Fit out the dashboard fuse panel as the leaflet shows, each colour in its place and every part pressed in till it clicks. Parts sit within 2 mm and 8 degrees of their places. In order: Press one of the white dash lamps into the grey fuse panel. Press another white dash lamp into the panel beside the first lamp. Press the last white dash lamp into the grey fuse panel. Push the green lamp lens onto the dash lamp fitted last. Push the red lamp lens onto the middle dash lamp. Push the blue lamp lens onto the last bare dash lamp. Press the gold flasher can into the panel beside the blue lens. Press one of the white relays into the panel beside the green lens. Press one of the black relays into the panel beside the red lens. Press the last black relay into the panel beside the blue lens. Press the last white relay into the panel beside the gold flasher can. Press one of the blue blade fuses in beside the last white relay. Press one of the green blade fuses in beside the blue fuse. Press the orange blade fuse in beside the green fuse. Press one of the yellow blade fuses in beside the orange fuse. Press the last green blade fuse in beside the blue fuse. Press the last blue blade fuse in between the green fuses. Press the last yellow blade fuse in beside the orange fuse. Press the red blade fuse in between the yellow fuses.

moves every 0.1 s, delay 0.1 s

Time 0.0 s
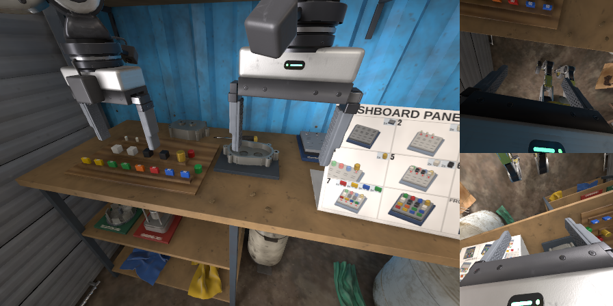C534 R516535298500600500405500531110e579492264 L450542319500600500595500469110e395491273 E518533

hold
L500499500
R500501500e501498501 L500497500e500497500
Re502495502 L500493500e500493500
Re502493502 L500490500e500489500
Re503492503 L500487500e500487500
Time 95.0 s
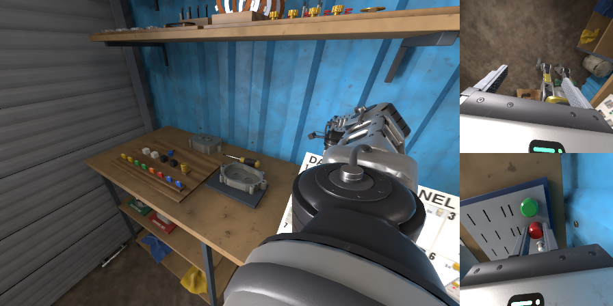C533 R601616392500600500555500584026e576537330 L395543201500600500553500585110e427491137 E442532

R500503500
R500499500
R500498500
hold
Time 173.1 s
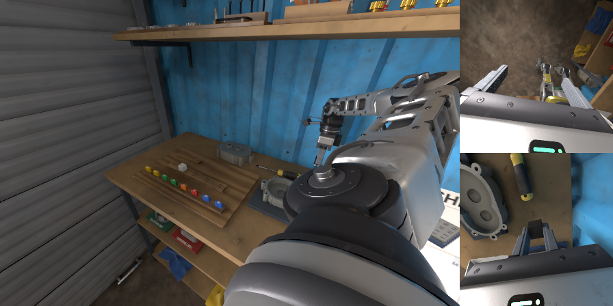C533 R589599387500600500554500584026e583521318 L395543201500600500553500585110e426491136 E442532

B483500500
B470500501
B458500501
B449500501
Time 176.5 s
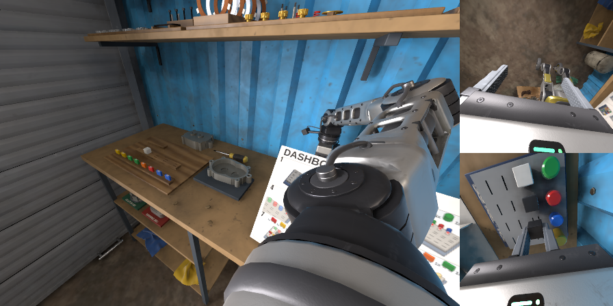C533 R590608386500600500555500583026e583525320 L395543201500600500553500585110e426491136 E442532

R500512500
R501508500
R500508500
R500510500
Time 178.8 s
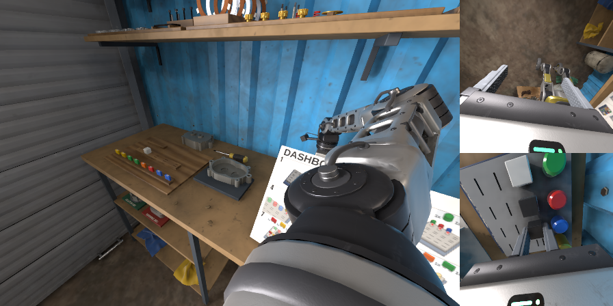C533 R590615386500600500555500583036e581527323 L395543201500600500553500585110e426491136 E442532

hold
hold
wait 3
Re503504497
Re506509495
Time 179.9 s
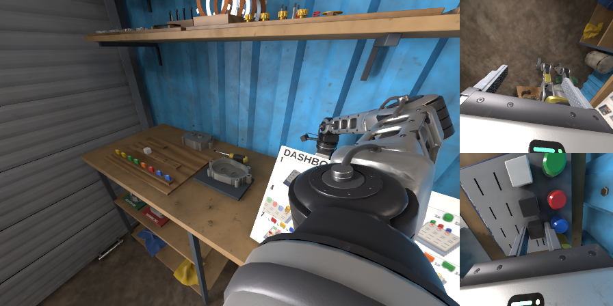C533 R590616386500600500555500583033e584533320 L395543201500600500553500585110e426491136 E442532

Re504510495
hold
hold
hold
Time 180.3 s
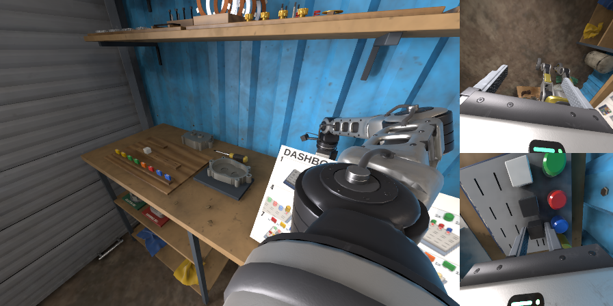C533 R590615386500600500555500583033e585535318 L395542201500600500553500585110e426491136 E442532

hold
R500499500
R499493500
R499485500
R496475500
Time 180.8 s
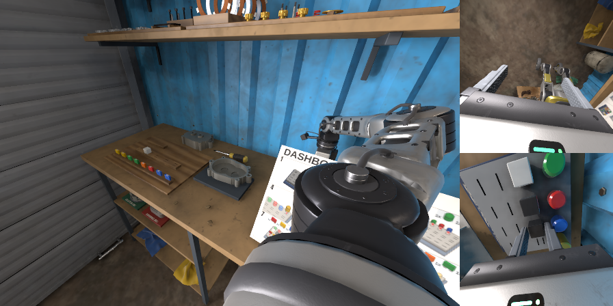C533 R590613386500600500555500583033e585535318 L395542201500600500553500585110e426491136 E442532

R489468500500500500506
R474472501e502493497
R459479502e499496501
R450486503500499500500e495497507
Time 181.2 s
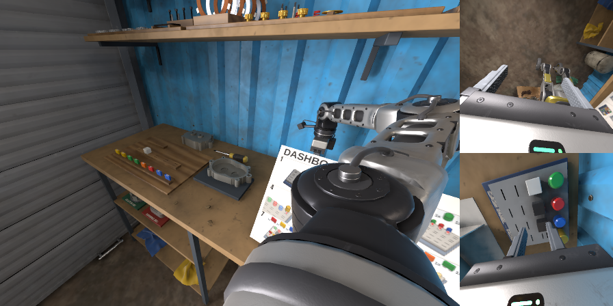C533 R579600386500600500555500583039e587531316 L395543201500600500553500585110e426491136 E442532

R449490503e492497510
R449492502e491500511
R448493502e489502513
R448495503e485505518
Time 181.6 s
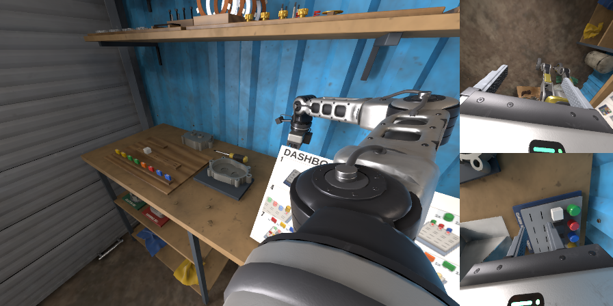C533 R556596388501600500554499584039e583530321 L395543201500600500553500585110e426491136 E442532

R448496502
R448497502
R448497502
R448498503
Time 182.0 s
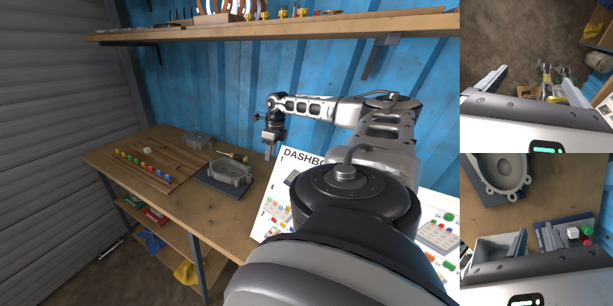C533 R534594389500600500554500584039e574533330 L395542201500600500553500585110e426491136 E442532

R448499503500499500500
R448499502
R448499502
R448500503
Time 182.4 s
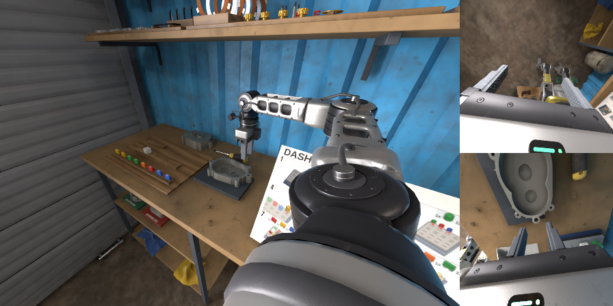C533 R511594390501600500554500584039e561537339 L395542201500600500553500585110e426491136 E442532

R448501503
R449502502e461505515
R448503502
R448503503
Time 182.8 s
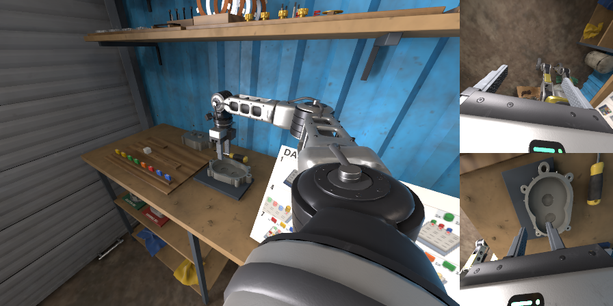C533 R488595391501600500554500584039e543540345 L395543201500600500553500585110e426491136 E442532

R451505502
R460505502
R471506501
R481506501500499501500
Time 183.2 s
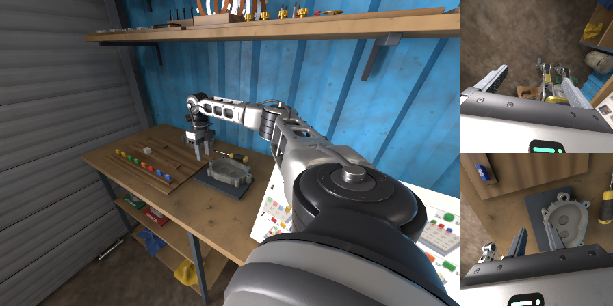C533 R470597392501600500554500584039e527542347 L395543201500600500553500585110e427491136 E442532

R488507501
hold
hold
hold
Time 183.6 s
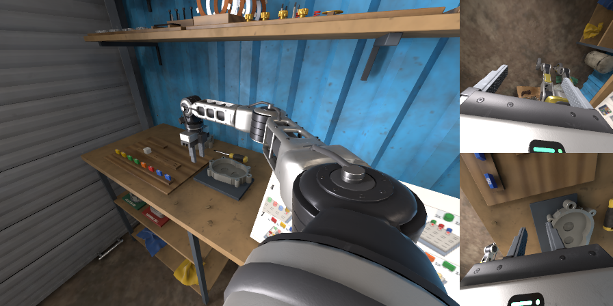C533 R467599392500600499553500585039e523543347 L395543201500600500553500585110e426491136 E442532

R500500500 B502500500
B509500500
B520500500
B531500499
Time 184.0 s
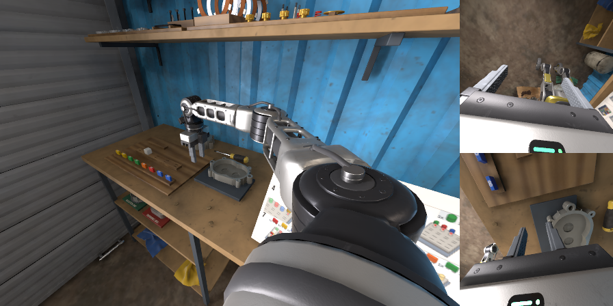C533 R467599392500600500553500585039e523543348 L395542201500600500553500585110e426491136 E442532

B540500499
B548500499
B555500499
B561500499
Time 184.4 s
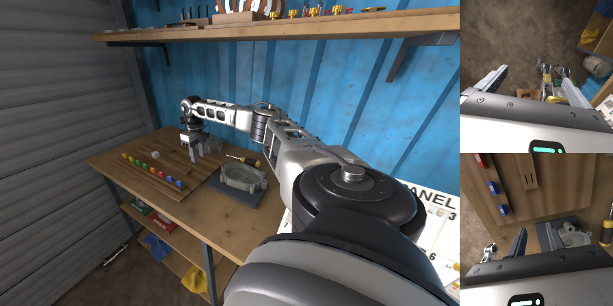C533 R467599392500600500553500585039e523543347 L395543201500600500553500585110e426491136 E442532

B564500499
B566500499
B567500499
B566500499
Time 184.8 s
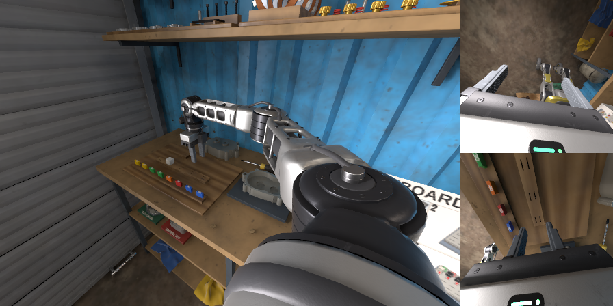C533 R467599392500600500553500585039e523543347 L395543201500600500553500585110e426491136 E442532

B563500499
B559500499
B553500499
B545500499
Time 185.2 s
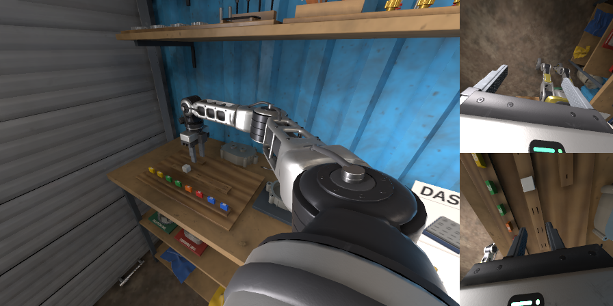C533 R467599392500600499553500585039e526543346 L395543201500600500553500585110e429491134 E442532

B537500499
B528500499
B518500500
hold
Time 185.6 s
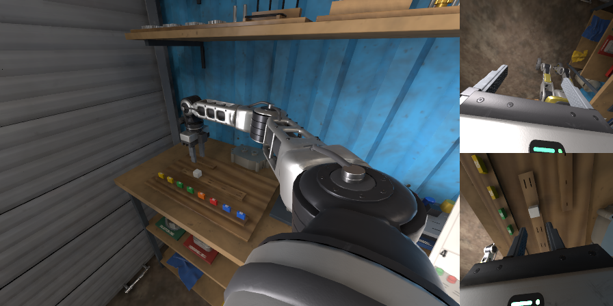C533 R467599392500600499553500585039e524543347 L395543201500600500553500585110e427491136 E442532

hold
hold
hold
hold
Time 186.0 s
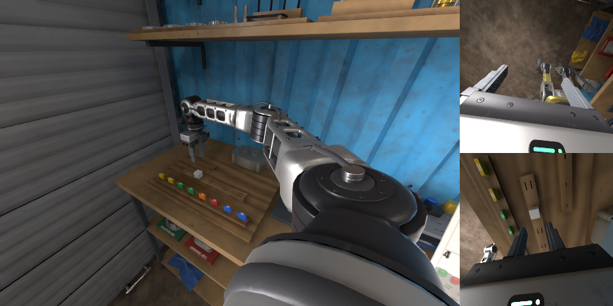C533 R467599392500600500553500585039e523543347 L395543201500600500553500585110e426491136 E442532

hold
hold
R498505500
R496512501
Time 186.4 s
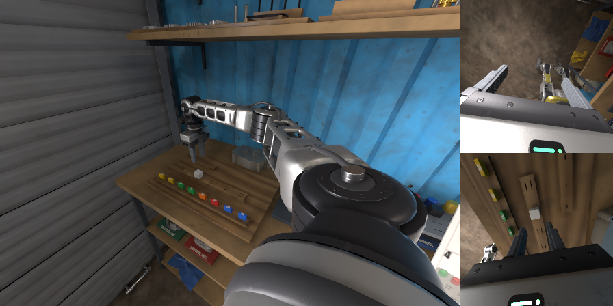C533 R467600392500600500553500585039e523543347 L395543201500600500553500585110e426491136 E442532

R495522501
R495528501
R497526500500499500500
R499518500
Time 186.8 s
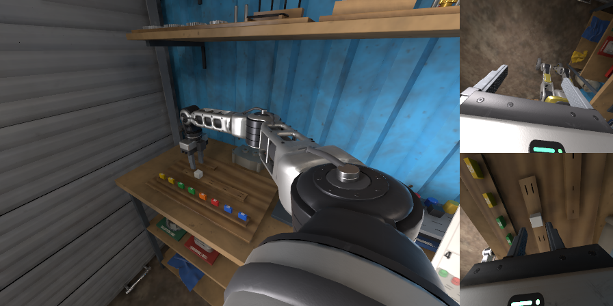C533 R465610392500600499553500585039e520547346 L395543201500600500553500585110e426491136 E442532

R500510500
R500504500
hold
hold
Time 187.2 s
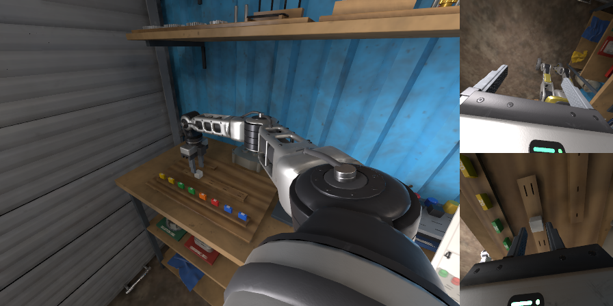C533 R465613392500600499552500585039e519548346 L395543201500600500553500585110e426491136 E442532

hold
R501507500
R501513500
R500516500
R499515500
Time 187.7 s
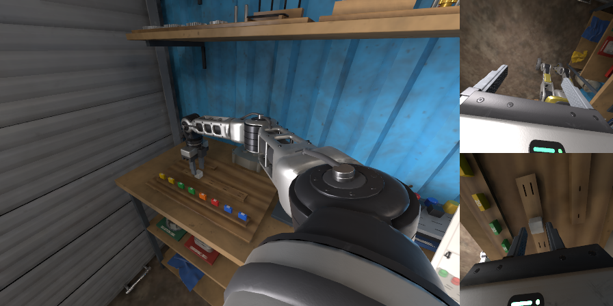C533 R465617392500600499552500585039e519550346 L395543201500600500553500585110e426491136 E442532

R500510500
R500504500
hold
hold
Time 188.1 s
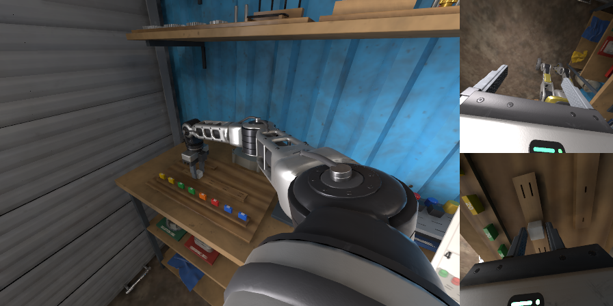C533 R465620392500600499552500585039e518551346 L395543201500600500553500585110e426491136 E442532

R500500500500500500461
hold
hold
hold
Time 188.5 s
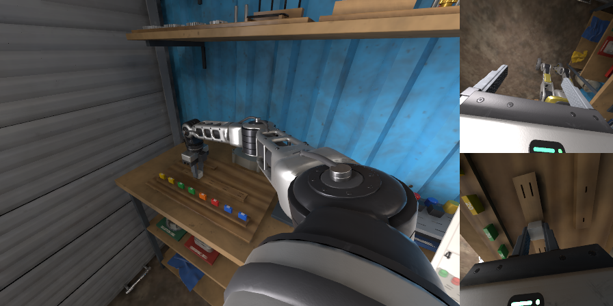C533 R465620392500600499552500585026e518551346 L395543201500600500553500585110e426491136 E442532

R500499500
R500494500
R502487500
R513480499
R526478498
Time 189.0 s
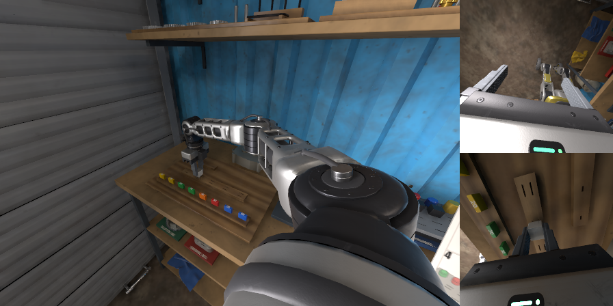C533 R467615392500600500552500585026e522549346 L395543201500600500553500585110e427491136 E442532

R539480497
R547484496
R551488496
R551490495500501500500
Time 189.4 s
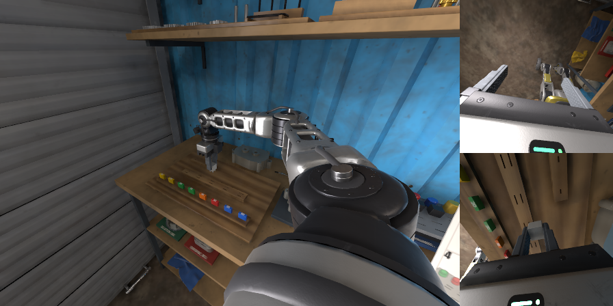C533 R484608391500600500552500585026e537545346 L395543201500600500553500585110e426491136 E442532

R551492495
R552493496
R552493496
R552494496
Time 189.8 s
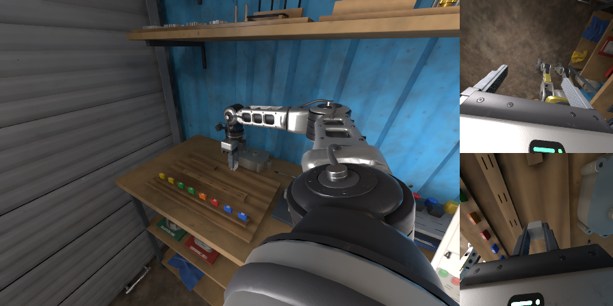C533 R506605389500600500553500585026e557540341 L395543201500600500553500585110e426491136 E442532

R552495495
R552495495
R552495496e527488479
R552496496e525491478
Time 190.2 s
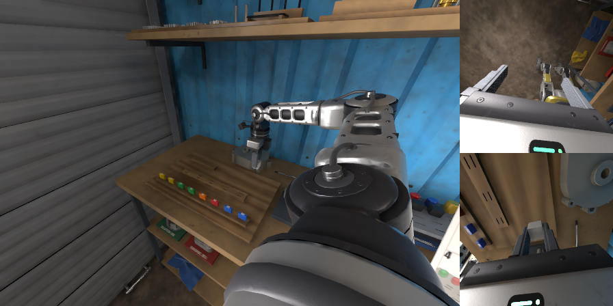C533 R529602387500600500553500585026e571532332 L395543201500600500553500585110e426491136 E442532

R552496496
R552496496
R552497496
R552497495
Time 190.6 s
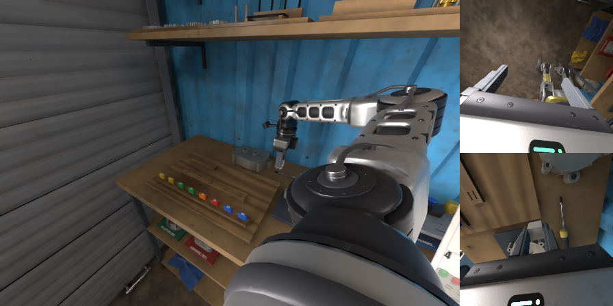C533 R555601384500600500553500585026e583527321 L395543201500600500553500585110e426491136 E442532

R552497496e513497483
R552497496e511500486
R552498495500501499500e509499488
R550498495e508501489
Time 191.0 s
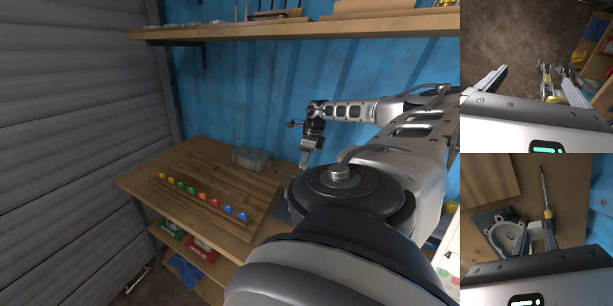C533 R578600382500600500554500584026e588526313 L395543201500600500553500585110e426491136 E442532

R541498497e505502493
R531499498500500500500
R521499498
R514499499
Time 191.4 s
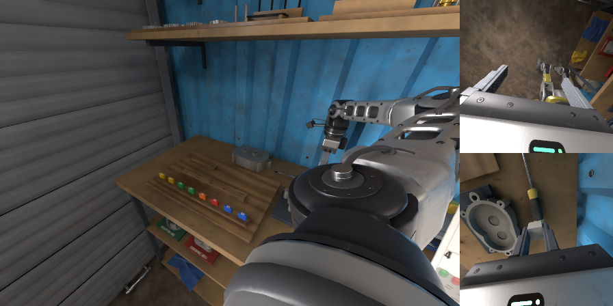C533 R592599381500600500554500584026e589526311 L395542201500600500553500585110e426491136 E442532

R507500499
R502500500
R500500500
hold
B499500500
B494500500
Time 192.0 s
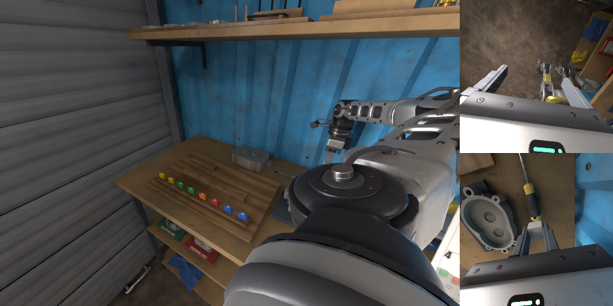C533 R594599381500600500554500584026e589526311 L395542201500600500553500585110e426491136 E442532

B484500500
B472500500
B462500501
B453500501
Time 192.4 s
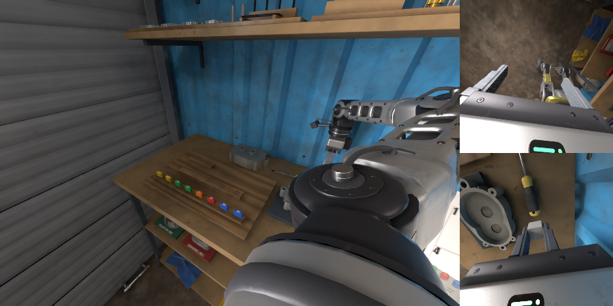C533 R594599381500600500554500584026e592526310 L395543201500600500553500585110e429491135 E442532

B445500501
B440500501
B436500501
B435500501
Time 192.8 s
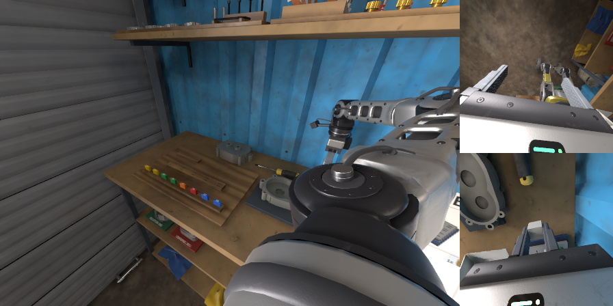C533 R594599381500600500554500584026e590526311 L395543201500600500553500585110e426491136 E442532

B435500501
B438500501
B443500501
B450500501
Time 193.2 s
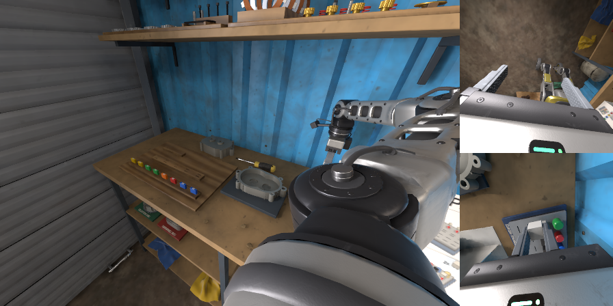C533 R594599381500600500554500584026e589526311 L395542201500600500553500585110e426491136 E442532

B457500500
B467500500
B477500500
B489500500
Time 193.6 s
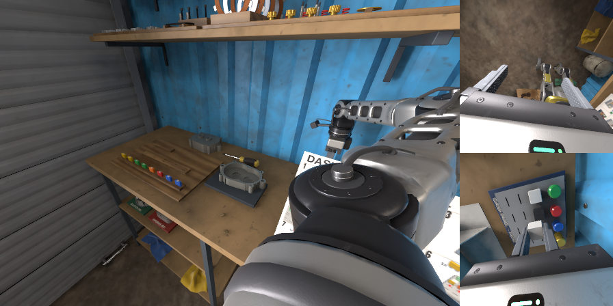C533 R594599381500600500554500584026e589527311 L395542201500600500553500585110e426491136 E442532

hold
hold
hold
hold
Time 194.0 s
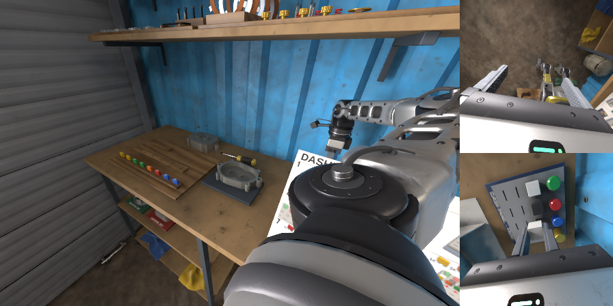C533 R594599381500600500554500584026e590526311 L395543201500600500553500585110e427491136 E442532

hold
hold
R501500500
R505501498
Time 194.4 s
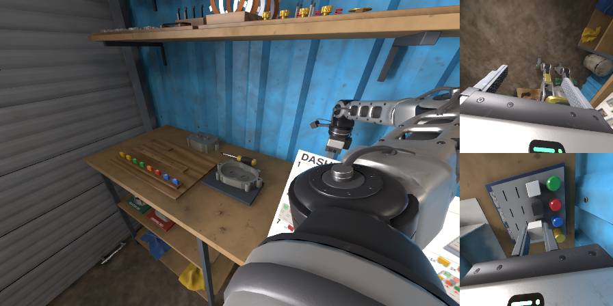C533 R594599381500600500554500584026e589526311 L395543201500600500553500585110e426491136 E442532

R510502495
R518504491
R525507488
R528511487
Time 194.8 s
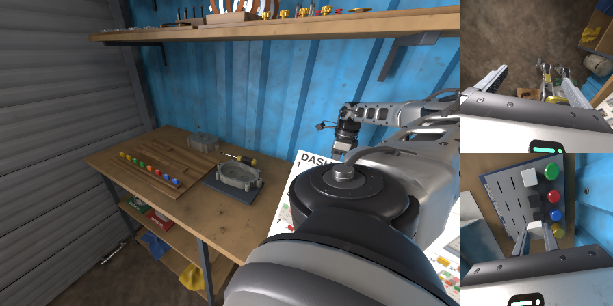C533 R600600378500600500554500584026e590527309 L395543201500600500553500585110e426491136 E442532

R527514487500501500500
R516515492
R505513498
R500509500
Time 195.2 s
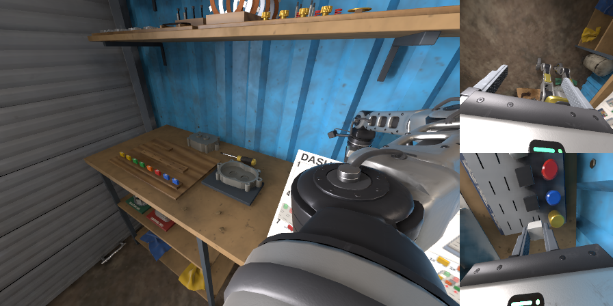C533 R609606374500600500555500584026e592529307 L395542201500600500553500585110e426491136 E442532

R500504500
R500501500
hold
hold
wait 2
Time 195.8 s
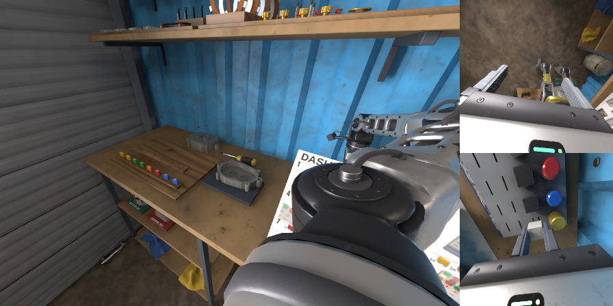C533 R609608374500600500555500584026e592530307 L395542201500600500553500585110e426491136 E442532

R499500500
hold
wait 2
R501506500
R501512501
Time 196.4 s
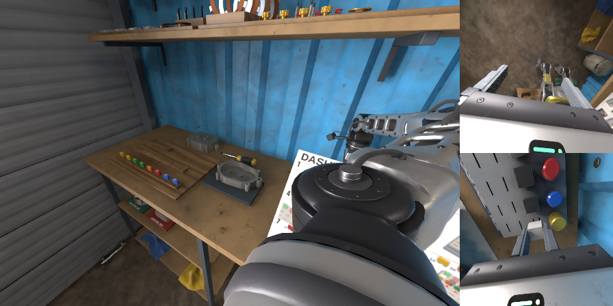C533 R609608374500600500555500584026e592531308 L395542201500600500553500585110e426491136 E442532

R500511501
R500508500
R500509499
R500510500
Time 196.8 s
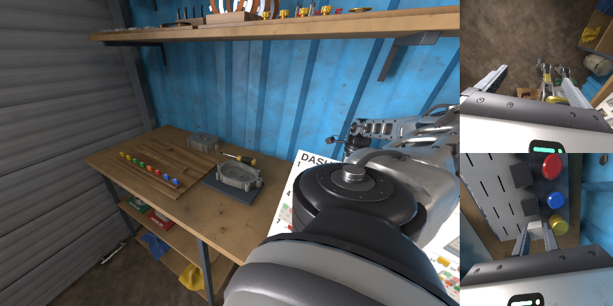C533 R609613374500600500555500584026e591532309 L395542201500600500553500585110e426491136 E442532

R500512500e500509501
R500512500
R500512500
R500508500
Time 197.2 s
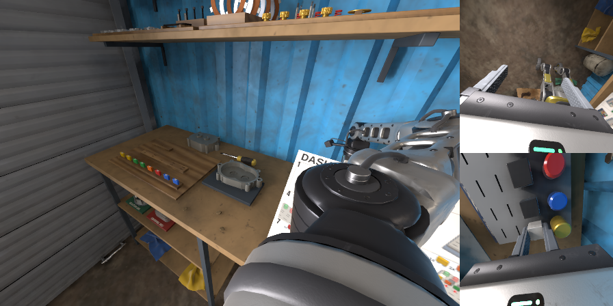C533 R609615374500600500555500584026e592535309 L395543201500600500553500585110e427491137 E442532

R500504500
R500500500
R500499500
hold
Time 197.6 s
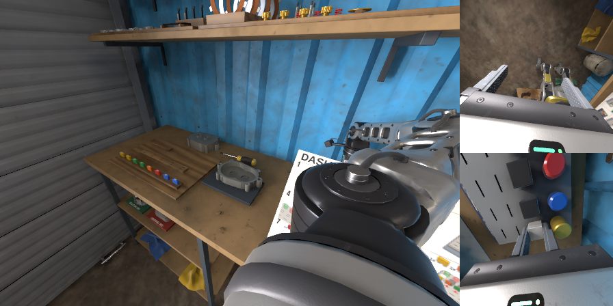C533 R609615374500600500555500584026e591534309 L395543201500600500553500585110e426491136 E442532

hold
R500499500500500500510
R500499500500500500507
R500499500
